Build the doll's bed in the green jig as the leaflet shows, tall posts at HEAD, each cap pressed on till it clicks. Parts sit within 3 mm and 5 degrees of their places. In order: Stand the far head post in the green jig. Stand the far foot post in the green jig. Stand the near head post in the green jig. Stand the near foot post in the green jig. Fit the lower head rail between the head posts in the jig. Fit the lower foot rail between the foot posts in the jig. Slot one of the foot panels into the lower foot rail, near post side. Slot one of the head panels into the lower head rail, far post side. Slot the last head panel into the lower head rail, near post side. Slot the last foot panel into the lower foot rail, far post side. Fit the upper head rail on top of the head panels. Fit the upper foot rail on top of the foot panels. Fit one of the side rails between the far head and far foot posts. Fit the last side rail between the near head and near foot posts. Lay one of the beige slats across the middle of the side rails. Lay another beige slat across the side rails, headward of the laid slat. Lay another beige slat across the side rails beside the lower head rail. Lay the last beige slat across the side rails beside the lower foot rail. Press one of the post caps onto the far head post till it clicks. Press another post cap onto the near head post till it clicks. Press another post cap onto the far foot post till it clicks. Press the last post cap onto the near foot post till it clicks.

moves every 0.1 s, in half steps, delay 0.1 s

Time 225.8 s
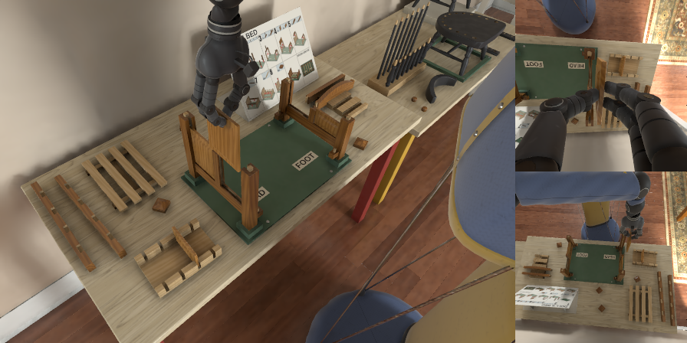C550 R483627398493600493427490433002t500487676i515511678m485511678e536507495

R518488514500498500500
R513496508
R508500503
R504502497502500498500
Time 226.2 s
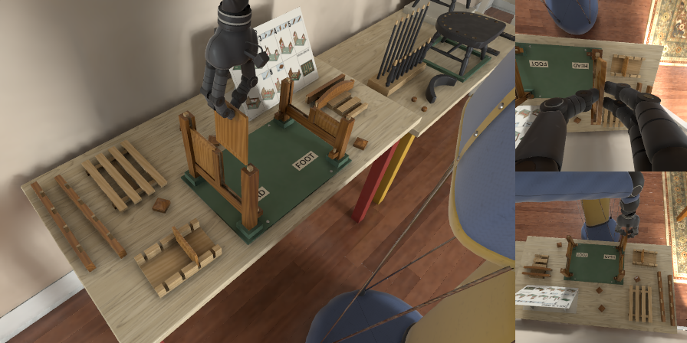C550 R487625402493600493427490432002t500487676i515511677m485511678e541505499

R501500496
hold
hold
hold
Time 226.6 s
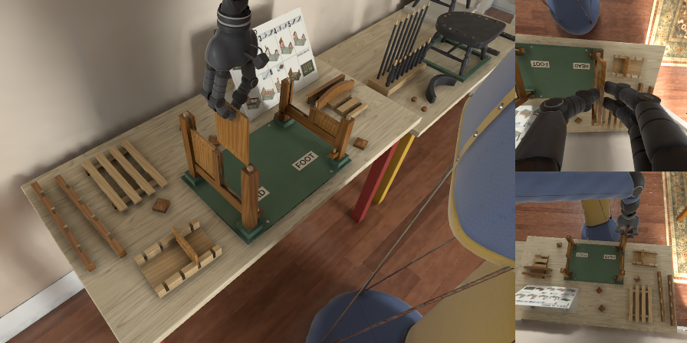C550 R487625402494600494427491432002t500487676i515511677m485511678e540505498

hold
hold
hold
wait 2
R501496496
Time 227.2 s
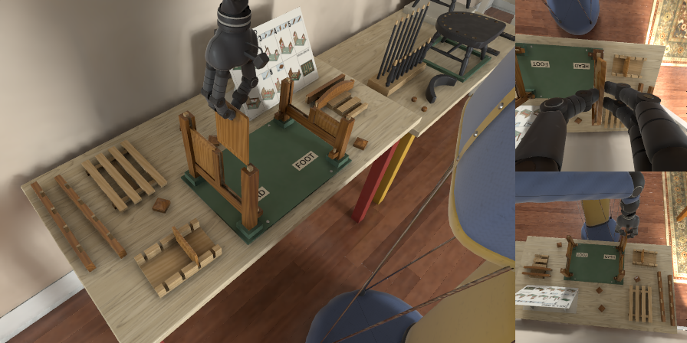C550 R487625402494600494427491432002t500487676i515511677m485511678e540505498

R501496494
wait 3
R500498498
R498502498
R496506497
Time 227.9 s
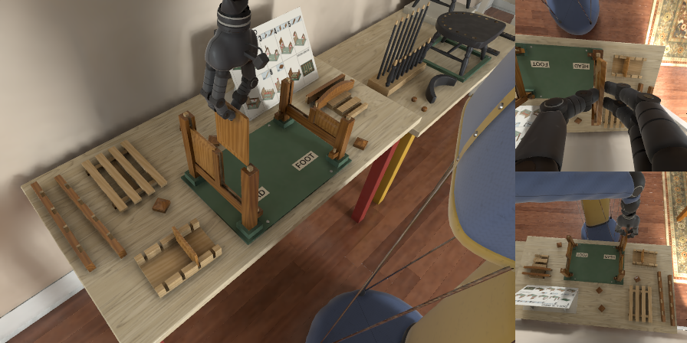C550 R487625402494600494427491432002t500487676i515511677m485511678e540505498

R497506496
R499506496
R499506496500500502500
R501506496
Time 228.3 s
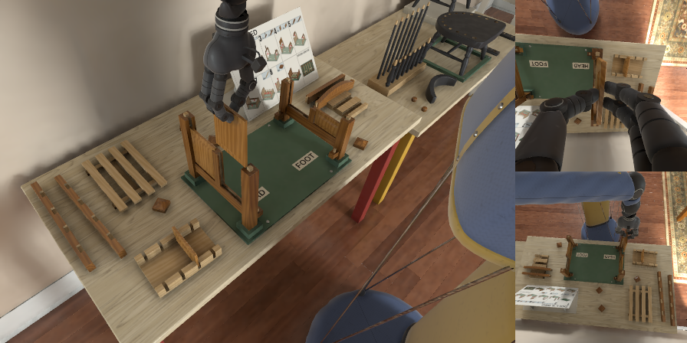C550 R486627402494600494427491432002t500487676i515511677m485511678e539507498

R502508498
R502494498
hold
hold
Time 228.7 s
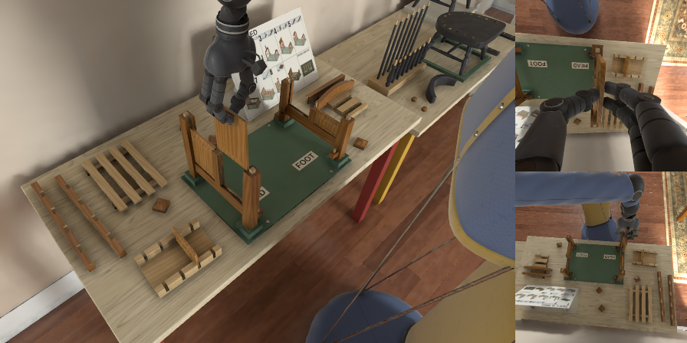C550 R486628402493600493427491432002t500487676i515511677m485511678e539508498

hold
hold
hold
R501490496
R501484496
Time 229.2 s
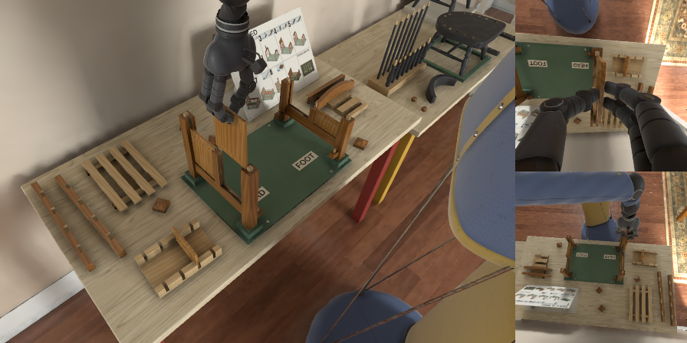C550 R486628402493600494427491432002t500487676i515511677m485511678e539507498

R502486498
R502490498
hold
hold
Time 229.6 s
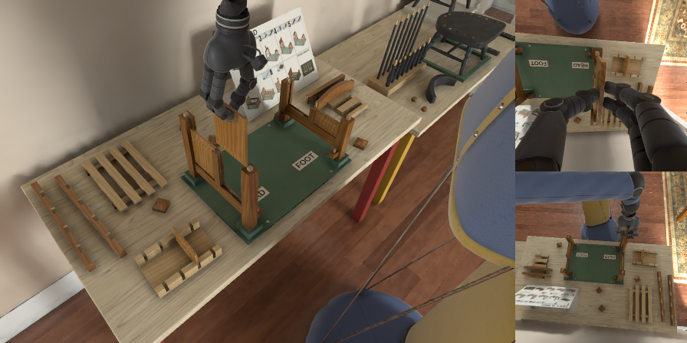C550 R486626402493600494427491432002t500487676i515511677m485511678e540506498

hold
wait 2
R503496496502500500500
R503496496504498501500
R503496496504498501500
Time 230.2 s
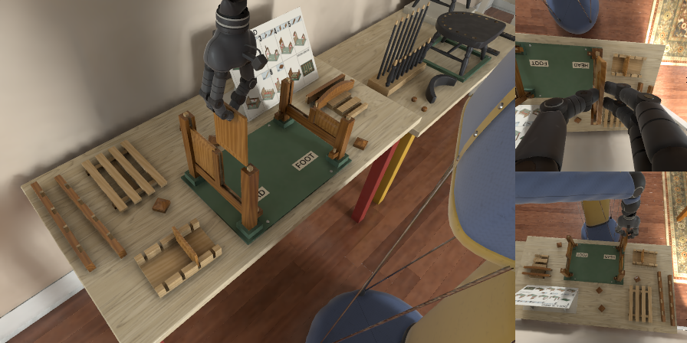C550 R487626402493600495427491432002t500487676i515511677m485511678e539506498

R505496495504498501500
hold
R502498498
hold
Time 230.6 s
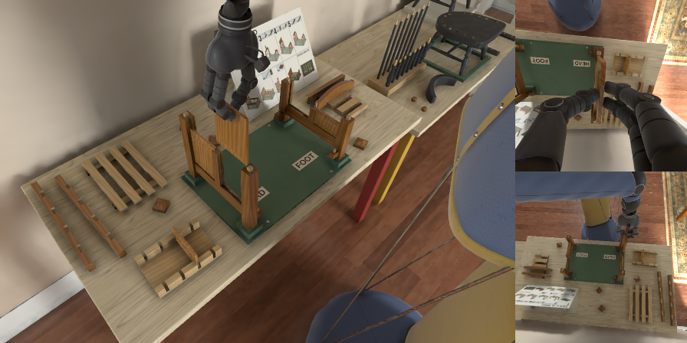C550 R487626402492600497428492431002t500487676i515511677m485511678e538505497

hold
hold
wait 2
R501498496
R500502498
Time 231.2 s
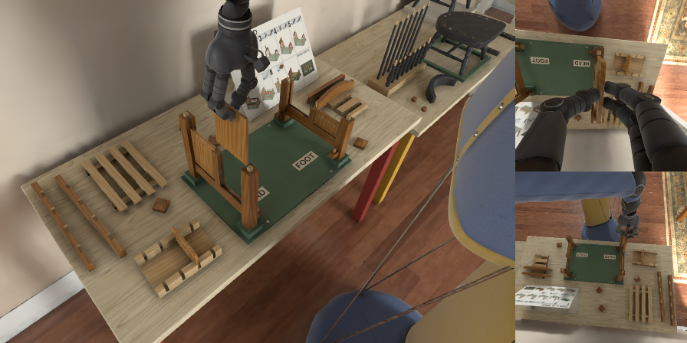C550 R487626402492600497428492431002t500487676i515511677m485511678e538505497

R500508498
R500508498
R502508498
R502508498i500484493m500480490
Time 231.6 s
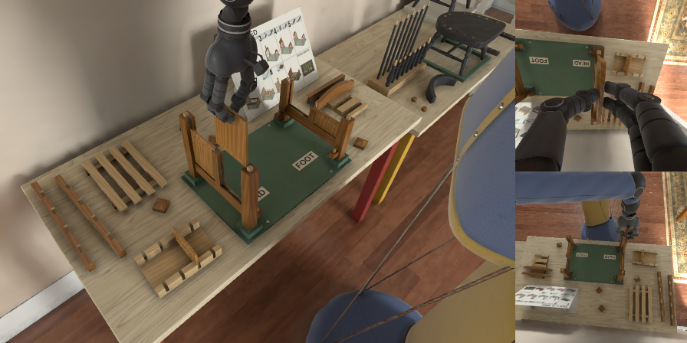C550 R487628402492600497428492431002t500487676i515511677m485511678e538506497

R501508496
R501506496
R503508496
R503508496
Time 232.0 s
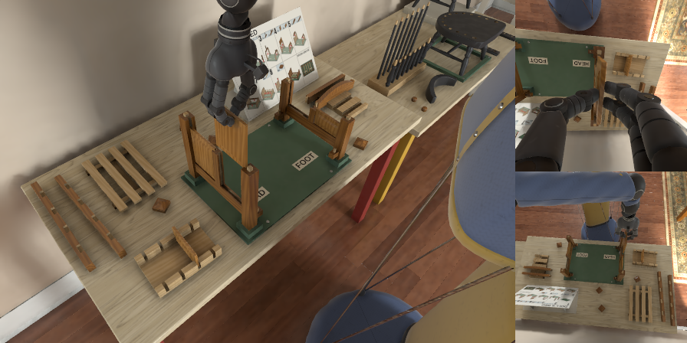C550 R487630402492600497428492431002t500487676i515511677m485511678e537508497

R501508496
R502508498
R502508498
R501506496
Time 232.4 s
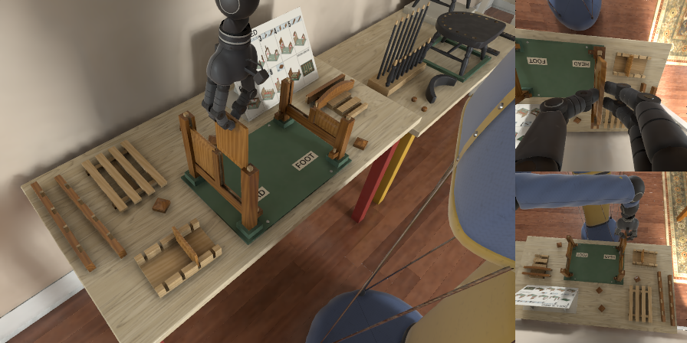C550 R487633402492600497428492431002t500487676i515511677m485511678e537510497

R501506496e500504500
R501508496e500504500
R501508496
R501508496
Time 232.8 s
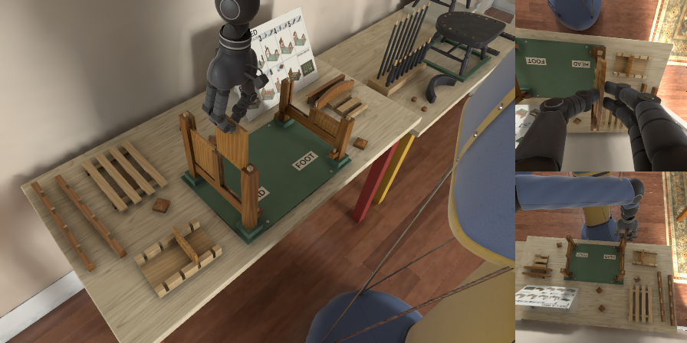C550 R487635402492600497428492431002t500487676i515511677m485511678e536511496

R502508498
R502508498
R502508498
R501508496
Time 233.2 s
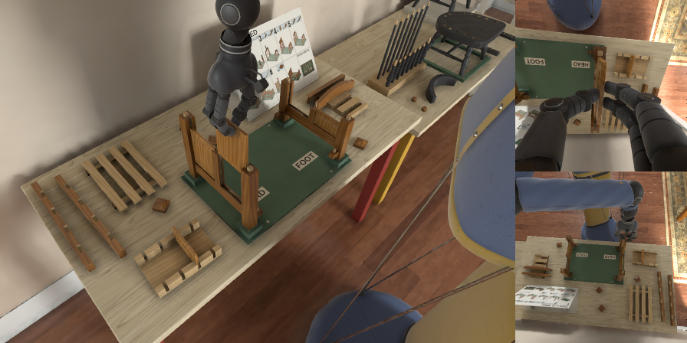C550 R487637402492600497428492431002t500487676i515511677m485511678e536513496

R501504496
R501500496
hold
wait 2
R500520498
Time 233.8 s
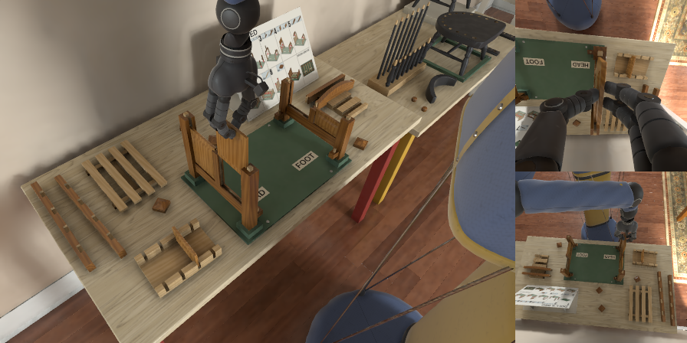C550 R487639402492600497428492431002t500487676i515511677m485511678e536514496

R500544498
R500562498e492544499
R500568498e492546499
R502570498e492552499
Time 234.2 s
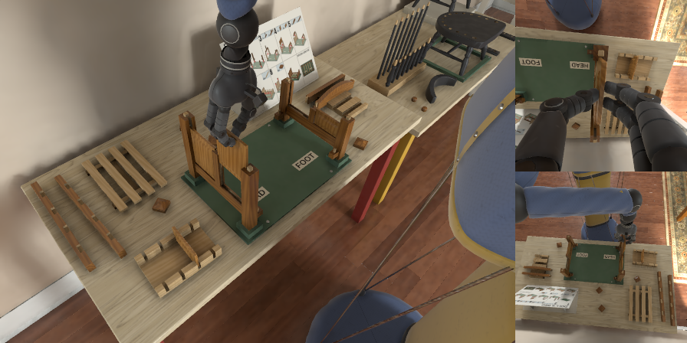C550 R487648402493600497428492431002t500487676i515511677m485511678e534520496

R502570498e496558501
R502568498e496554499
R502562498e496546499
R502546498
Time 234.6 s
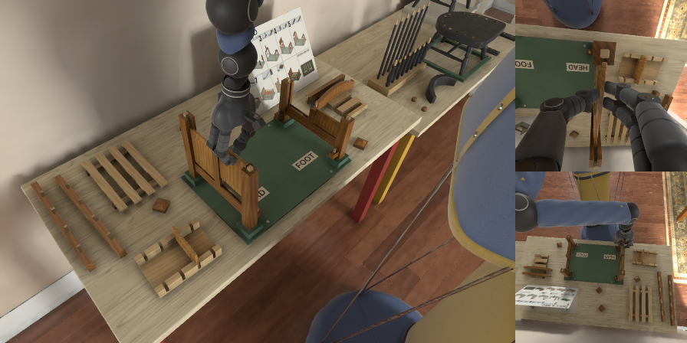C550 R487664402493600497428492431002t500487676i515511677m485511678e532531495

R500530500
R500516498
R502510498
hold
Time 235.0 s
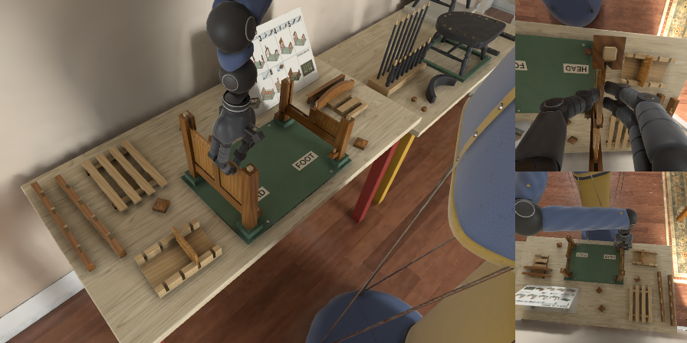C550 R487672402492600496428492431002t500487676i515511677m485511678e531537494

hold
R500500498
hold
R502496498
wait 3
